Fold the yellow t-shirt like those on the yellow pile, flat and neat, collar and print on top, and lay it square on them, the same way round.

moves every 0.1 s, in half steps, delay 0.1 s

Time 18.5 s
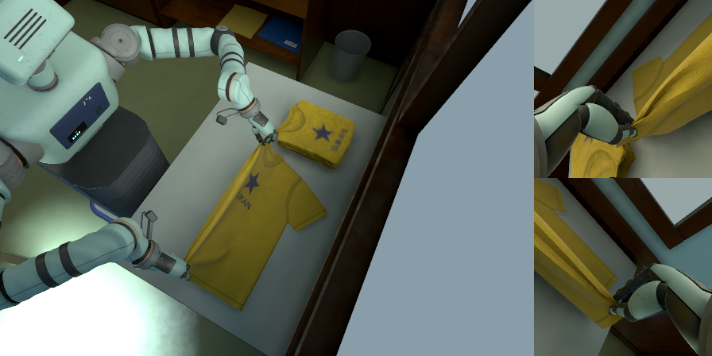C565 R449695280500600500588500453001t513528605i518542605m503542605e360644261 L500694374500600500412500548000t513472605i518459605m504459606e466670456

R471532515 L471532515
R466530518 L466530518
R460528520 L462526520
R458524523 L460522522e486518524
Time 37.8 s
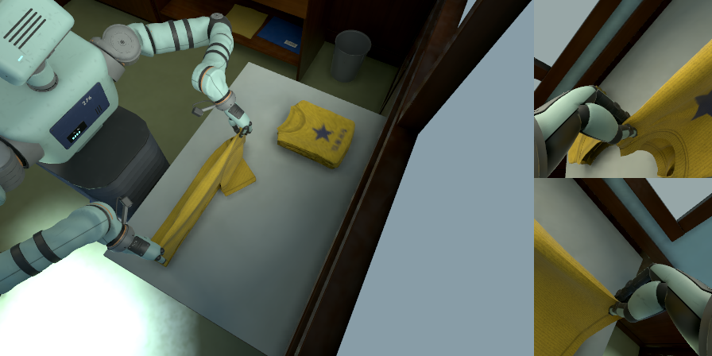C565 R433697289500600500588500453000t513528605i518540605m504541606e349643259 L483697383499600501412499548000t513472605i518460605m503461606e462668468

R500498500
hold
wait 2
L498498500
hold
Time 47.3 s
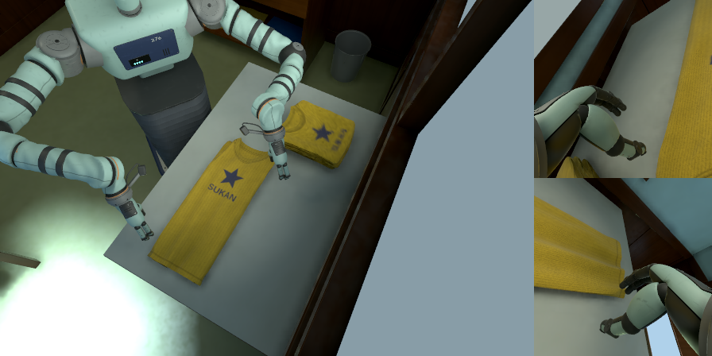C565 R415709314500600500544501410056t513505604i518574605m503574605e332653353 L511709359500600500456500590056t513495604i518426605m503426605e523680450

R496498500 B500500500
R503494506500502500500t500496500i500504500m500504500 L494494499500504500500t500504500i500496500m500496500
R509492513500506500500 L492494497500510500500
R514492517500510500500 L487492489500516500500
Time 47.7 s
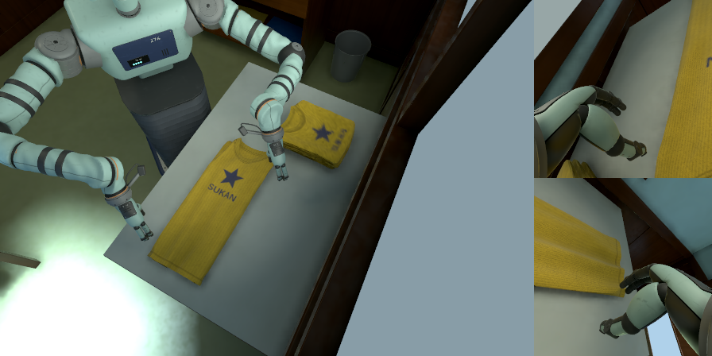C565 R415709314500600501542501409060t513504604i518576605m503576605e333653353 L510709358500600500458500591060t513497604i518424605m503424605e523680450

R518492518498514500500 L478490484500522500500
R523490524500516500500 L472490479500528500500
R527488529500518500500 L467490473498532500500
R529492531500522500500 L465490472498536500500
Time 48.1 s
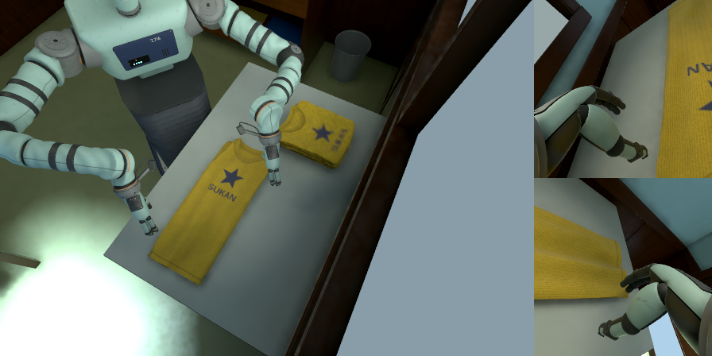C565 R420708318500600501532501405063t513502604i518578605m503578605e337652352 L505707354500600500475500597064t512499604i518423605m503422605e522680447

R530492533500522500500 L465490472500536500500
R530494533500522500500 L465492472500536500500
R530496533500522500500 L465494472500536500500
R530496533498522500500e556482500 L465496472500536500500
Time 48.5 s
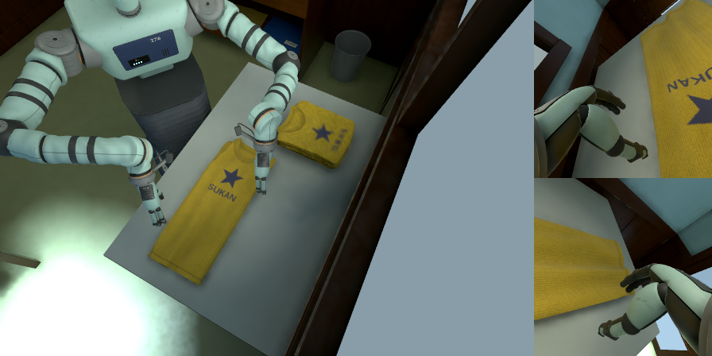C565 R426707325500600500516500401063t513502604i518578605m503578605e347650351 L497706347500600500503500600064t512499604i518423605m503422605e518680441

R530496533500522500500e561472504 L467494471498536500500
R530498533500520500500e563472507 L467496471498536500500
R530500533500520500500e561478510 L467498471500534500500
R530504535500520500500e562486512 L465502470500530500500
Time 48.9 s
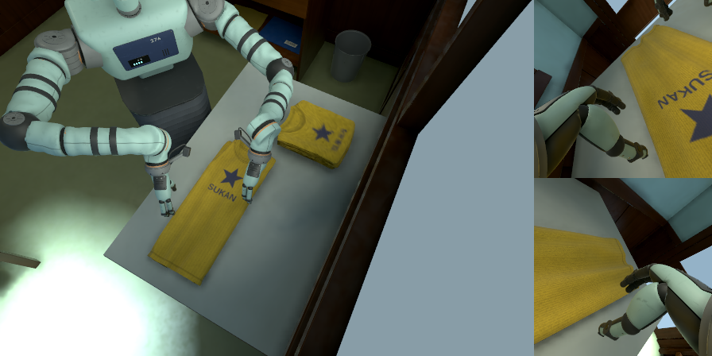C565 R433707332500600500499500400063t513502604i518578605m503578605e359644352 L490706340500600500530500595064t512499604i518423605m503422605e513680433

R530508535500520500500e560496512 L464504468498528500500
R528510533500518500500e560498514 L466508467498526498500
R525512531500518500500e558498516 L467514469500526498500
R523512530500518500500 L469514473500526500500
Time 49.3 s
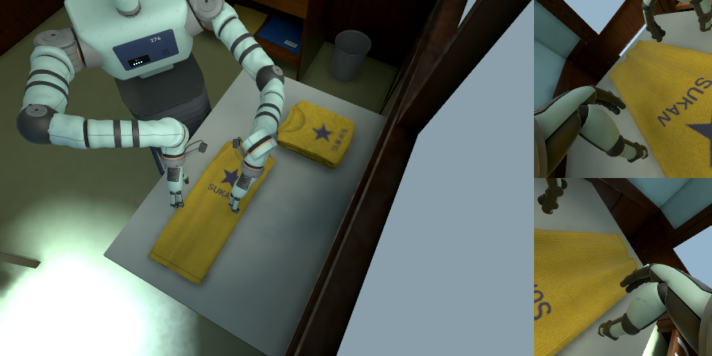C565 R440710339500600500484500401063t513502604i518578605m503578605e371642354 L483708333500600500550500587064t512499604i518423605m503422605e505679424

R521512528500516500500 L474516479498524500500
R516516520500512500500 L482520486498518500500
R512518515500508500500 L489520493498510498500
R507514511500504500500 L492516497500504498500
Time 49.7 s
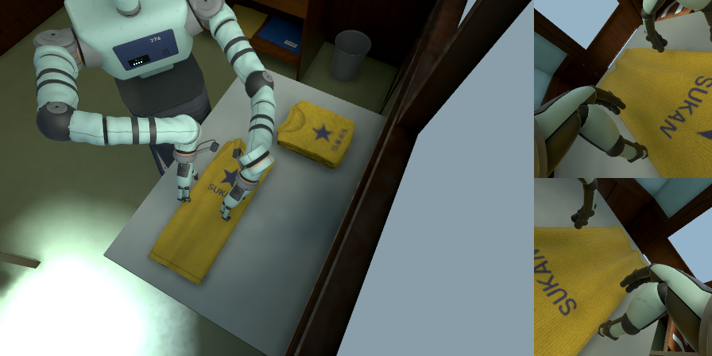C565 R444714344500600500474500404063t513502604i518578605m503578605e381643357 L478713328500600500563500577064t512499604i518423605m503422605e497678418

R505508508500502500500 L494510501500502500500
R500504504 L496502500
R498500502 L498498502
hold
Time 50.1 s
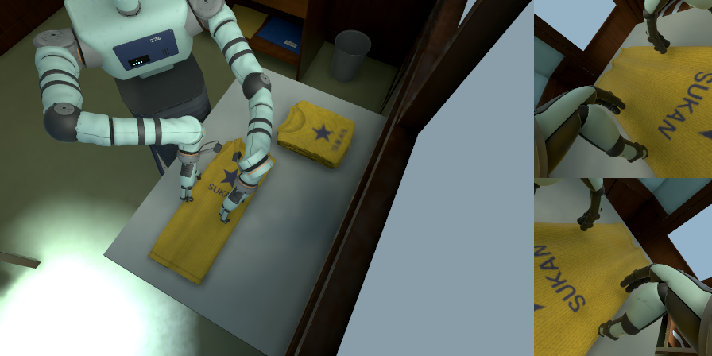C565 R446716345500600500472500404063t513502604i518578605m503578605e383645358 L478716327500600500565500576064t512499604i518423605m503422605e494679417

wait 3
L498496504
hold
hold
L498498504
R498504502500504500500 L498504504500498500500
R500510502500506500500 L498510504500494500500
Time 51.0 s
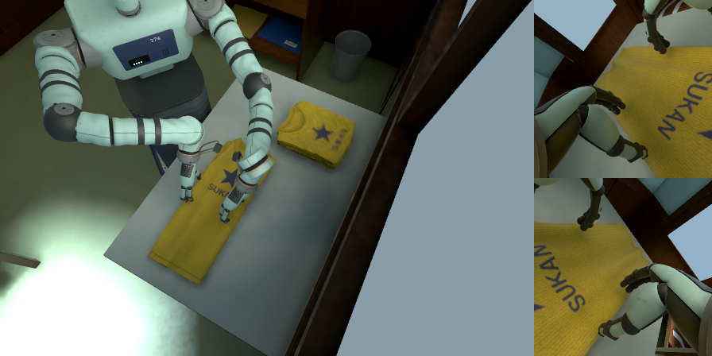C565 R446716345500600500472500404063t513502604i518578605m503578605e383645358 L478716328500600500565500576064t512499604i518423605m503422605e495679417

R500512502500508500500 L498512504500494500500
R500512502498508498500 L498514504500494500500
R500512502498506498500 L498514504500492500500
R498512502500506500500 L500512504500492500500
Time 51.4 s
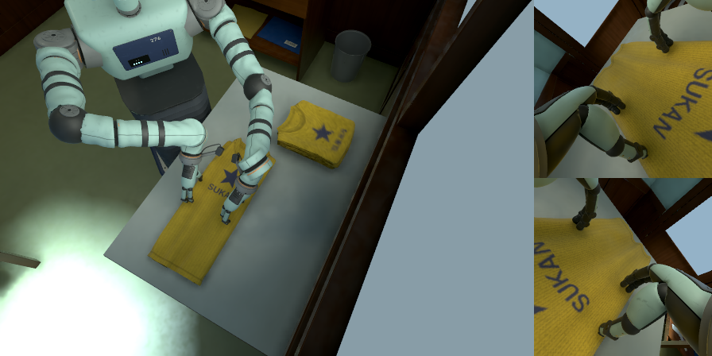C565 R446719345500600500467500406063t513502604i518578605m503578605e385647358 L478719328500600500561500579064t512499604i518423605m503422605e495681418

R498514502500508500500 L500512502500494500500
R498514502500508500500 L498514502500494500500
R498510502 L498512504
R498506500 L498506504
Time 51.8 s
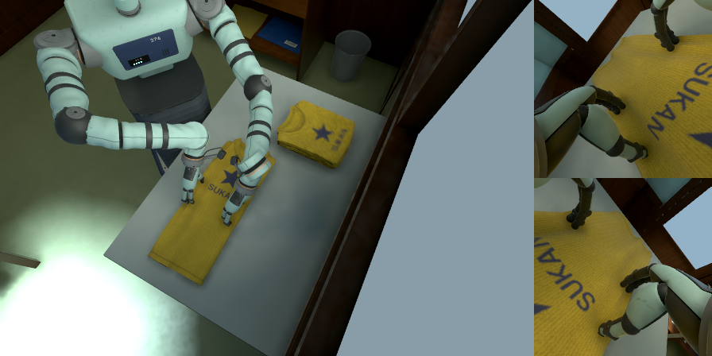C565 R446723345500600500462500408063t513502604i518578605m503578605e386650359 L478723328500600500557500582064t512499604i518423605m503422605e495683419

Rt500499500 L498506502
R498504500 Lm500501501
L500504502
Lt502500500
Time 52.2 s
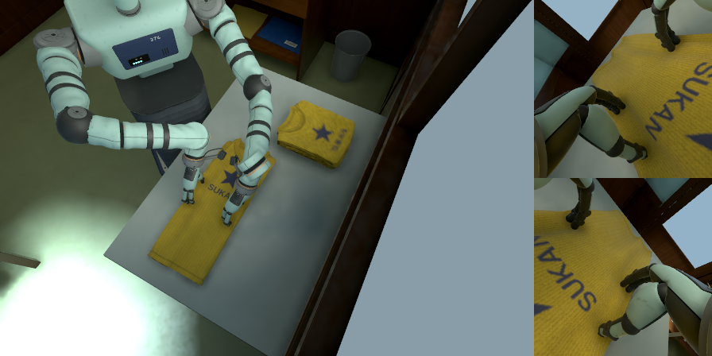C565 R446723345500600499462499408064t512501604i518578605m503578605e387650359 L478723328500600499556501583064t512499604i518423605m503422605e495684419

Rt501499501
hold
Lt502500501
Lm501501501
Rt500503500i500497500m500498500 Li501500501
Rt501517500i500488500m500494500 Lt501496500i500506500m500505500
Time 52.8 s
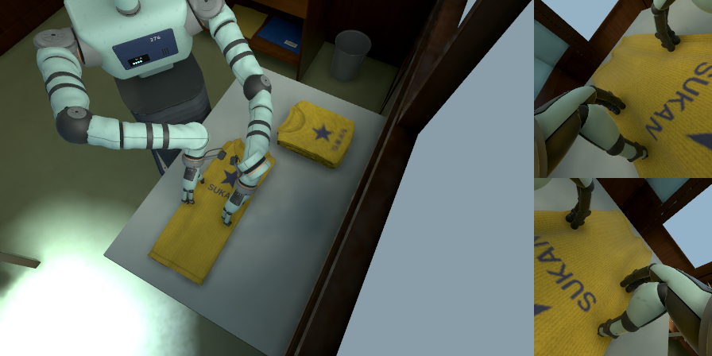C565 R446723345500600499462500408063t513501605i518578605m503578605e387650359 L478723328500600499556501583064t512499605i518423605m504422605e495684419

Rt502533496i499478499m500488499 Lt500497500i500505500
Rt504546488i499469495m500483498 Lm500505500
R498504500t504541482i499470491m500480496 L500502502t500496500i500505500m500505500
Rt503529483i500473489m501479495
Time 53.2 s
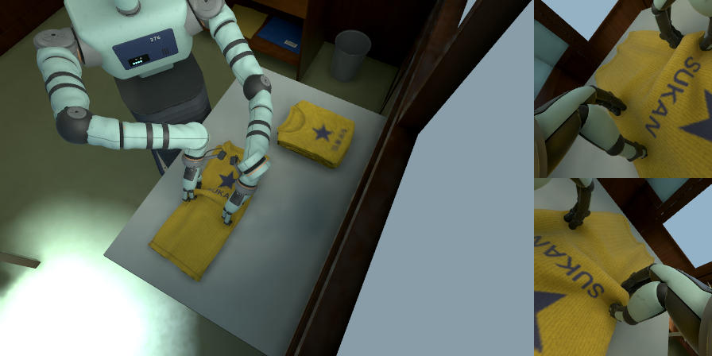C565 R446723345500600500461500408009t515536600i517554604m503562603e387650359 L478723328500600500556501583059t512498605i518427605m503426605e495684419

Rt502519488m501484496 L500504504i500505500m500505501
R498500502t503520489i501477491 Lt500496500i500505500m500505501
R498502502t504521487i502477490m500488496 L500502504t501495500i500505500
Rt504523486i502475489m500487496 Li500505500m500505500
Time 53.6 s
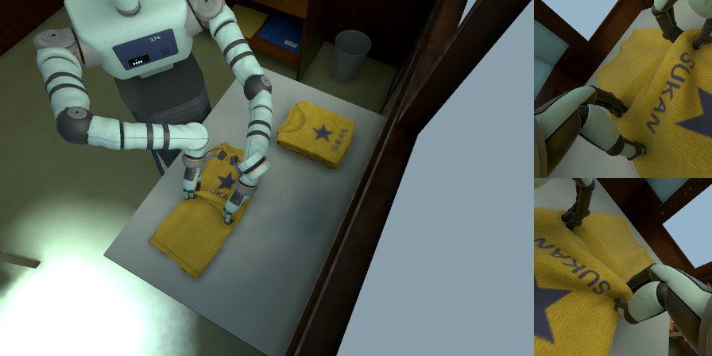C565 R446723345500600499461500408001t515538599i516552604m504552603e387650359 L478723328500600500556501583052t512495605i518432605m503430605e495684419

R500504500t503524485i500475488m500487496 Lt501495500i500505500m500505500
Rt502525484i499474487m501487495 L500504502t500495500i500505500m500505500
Rt503526483i499473486m501487494 Lt500495500i500505500m500505500
Rt503527483m501487494 Lt500495500i500505500m500505500
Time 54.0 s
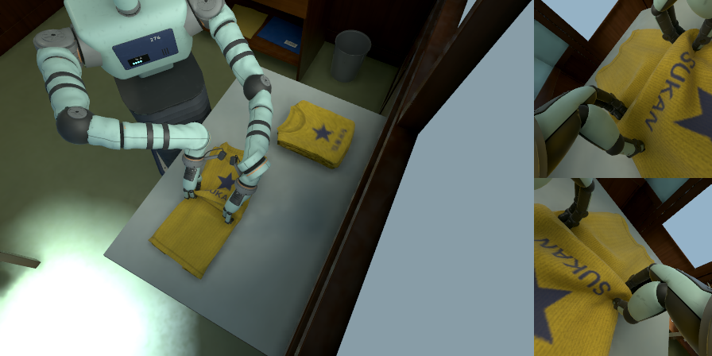C565 R446723345500600499461499408000t515537600i517551604m504550604e387650359 L478723328500600500556501583043t513491604i518437605m504435605e495683419

Rm500486494 L500506502t500495500i500505500m500505500
Rt503528482i498473486 Lt500495500i500506500m500505500
Lt500495500i500506500m500504500
Ri498472485m502488494 L502504502t500495500i500506500m500504500
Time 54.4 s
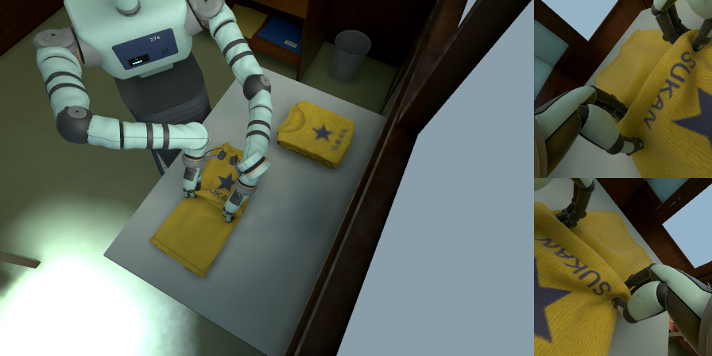C565 R446723345500600499461499408000t516538600i518551605m502546603e387650359 L477723328500600500556501583034t512488605i518442606m504441605e495683419

Rt503528482i498471485 Lt500494500i500506500m500504501
Lt500494500i500507500m500504501
Rt503529481 Lt500494500i500507499m500505500
R498504500i498470484m502489495 Lt500494500i500508499m500505500
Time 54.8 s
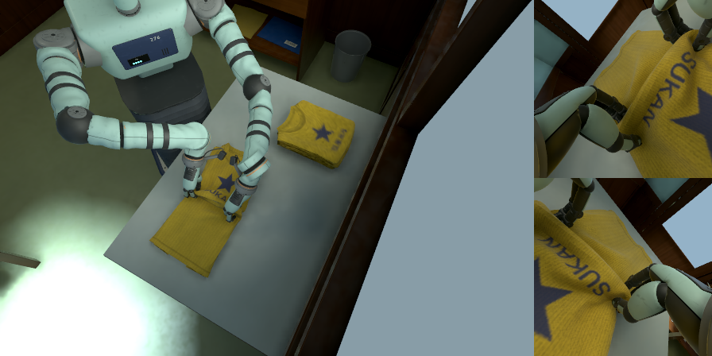C565 R446723345500600499461499408000t516538600i518551605m502545603e387650359 L478723328500600500556501583024t512484605i518448606m504446605e495683419

Lt500494500i499507499m500505500
Rt503530480 Lt500493500i499506500m500505501
Ri498469483m503490494 Lt500492499i500506499m500505500
Rt503531479 Lt500492500i500507499m500505500
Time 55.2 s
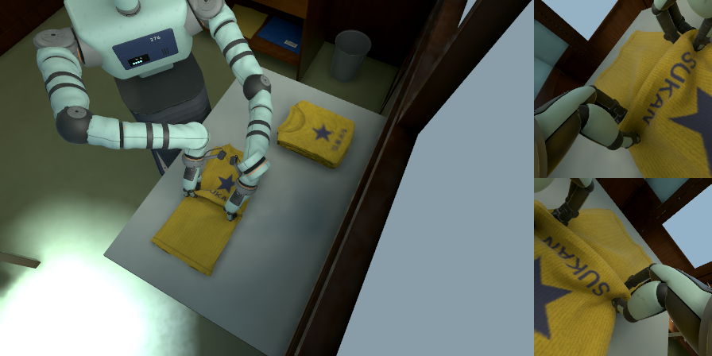C565 R446723345500600499461499408000t516537601i518550606m501543603e387650359 L478723328500600500556500583015t512480605i518454606m504452606e495683419

Lt500496499i500507498m500506499
Rm501489494 Lm500506500
Li500503499m500506500
Li499501500m500506500
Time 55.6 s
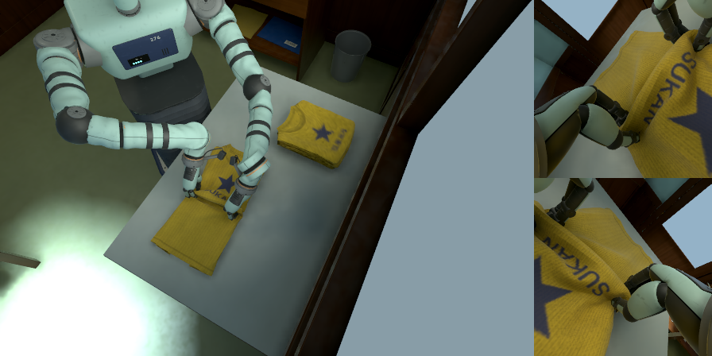C565 R446723345500600499461499408000t517537601i518550606m505544604e387650359 L478723328500600500556500583010t512480605i518458605m504457606e495683419

Lt502479495i498510496m500505497
R500504500 Lt504464485i497521489m501510493
Lt507454474i496529481m502514489
L500504502
